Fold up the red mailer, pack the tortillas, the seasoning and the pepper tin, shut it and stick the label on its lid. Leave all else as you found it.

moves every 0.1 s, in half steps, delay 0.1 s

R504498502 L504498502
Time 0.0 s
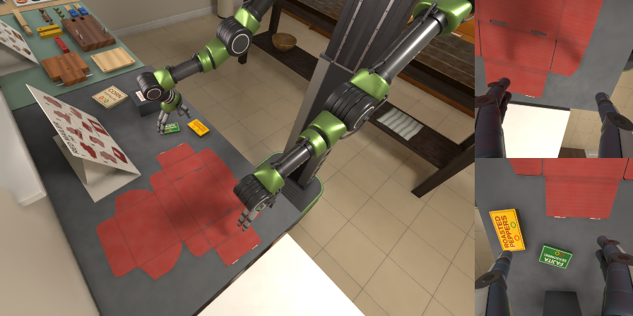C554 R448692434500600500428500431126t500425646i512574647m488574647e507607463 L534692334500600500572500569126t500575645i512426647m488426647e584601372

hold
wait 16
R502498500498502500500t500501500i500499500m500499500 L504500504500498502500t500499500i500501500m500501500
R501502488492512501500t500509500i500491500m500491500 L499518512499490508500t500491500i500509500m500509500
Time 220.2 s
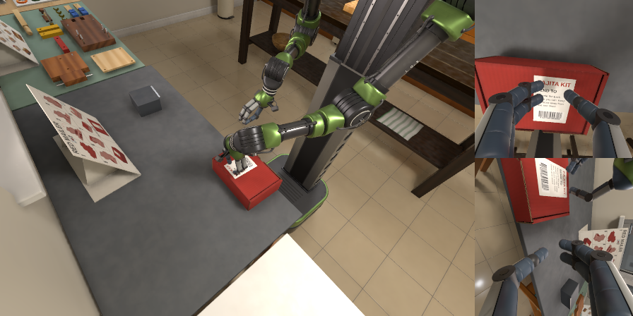C554 R523677430440564452450423460017t500483645i512516647m488516647e589626526 L512689380502600502438500578030t500524646i512477647m488477647e602623394

hold
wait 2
R504480502t500491500i500508500m500508500 L519472494t500508500i500493500m500493500
R504460502t500483500i500517500m500517500 L537446484t500515500i500485500m500485500
R504446502t500480500i500520500m500520500 L554432474
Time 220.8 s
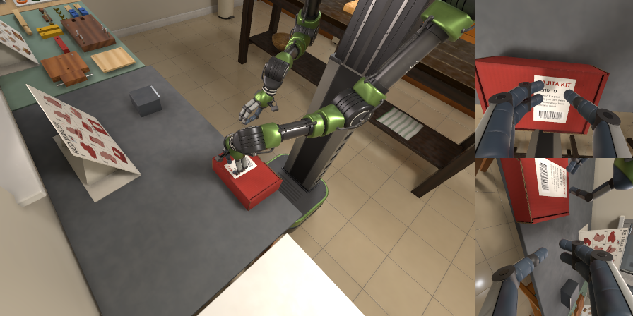C554 R523676430440564452450423460020t500481645i512518647m488518647e589626526 L512688379503600502438500578033t500525646i512476647m488475647e603623394

R504446500 L565436469
R502464500 L571446464
R502482500 L574452462500500498500
L576460462
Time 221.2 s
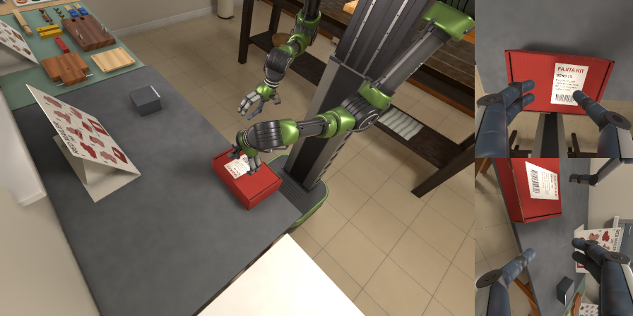C554 R523668430440564452450423460057t500462645i512536647m488536647e588626526 L523676374502600502438499578059t500538646i512463647m488462647e611627395

Ri500501500 L578466462
L580474459
L578482460
L555490472
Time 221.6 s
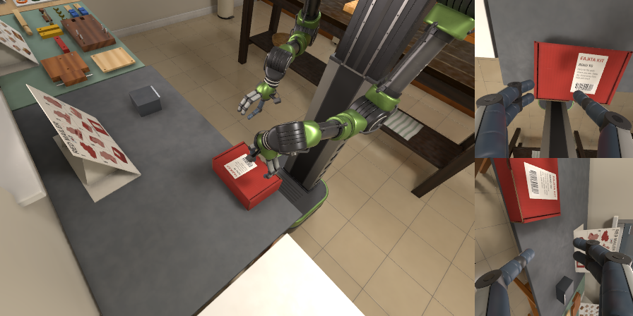C554 R523667430440564452450423460059t500461645i512537647m488537647e588626526 L537670367502600502438499578060t500539646i512462647m488462647e620629396

hold
hold
hold
hold
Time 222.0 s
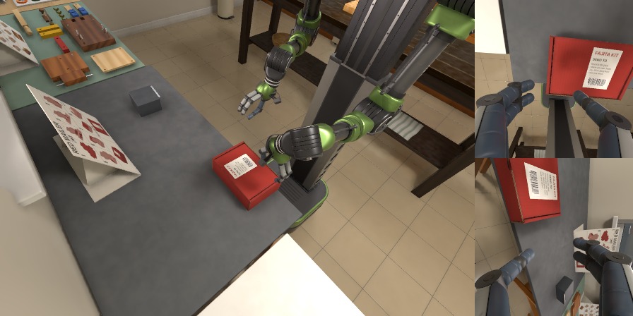C554 R523667430440564452450423460059t500461645i512538647m488537647e588626526 L544669363502600502438500578060t500539646i512462647m488462647e623630396

hold
hold
hold
R502498502
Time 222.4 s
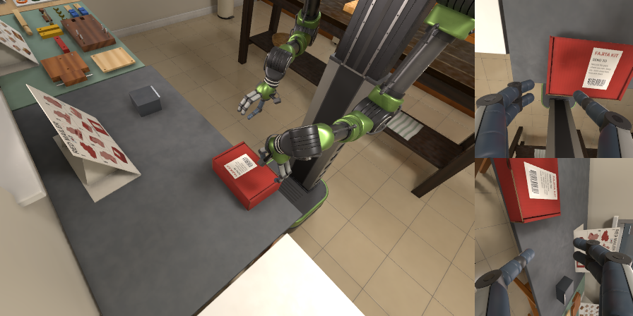C554 R523667430440564452450423460059t500461645i512538647m488537647e588626526 L543669363503600502438500578060t500539646i512462647m488462647e623630396

hold
hold
hold
hold
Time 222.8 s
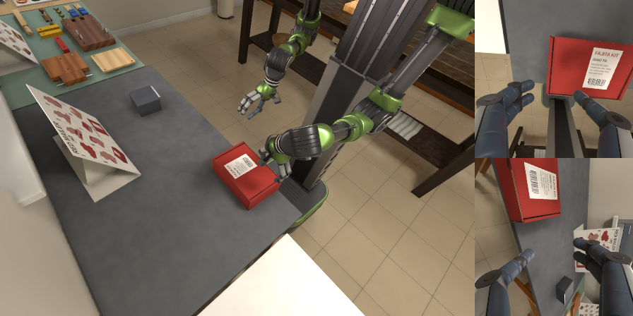C554 R523667430440564452450423460059t500461645i512538647m488537647e588626526 L544669363503600502438500578060t500539646i512462647m488462647e623630396

hold
hold
hold
hold
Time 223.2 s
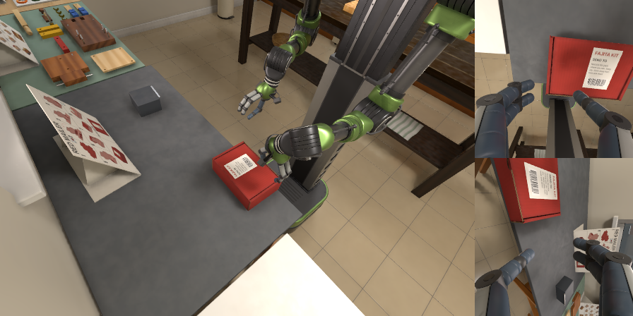C554 R523667430440564452450423460059t500461645i512538647m488537647e588626526 L543669363503600502438500578060t500539646i512462647m488462647e623630396

done
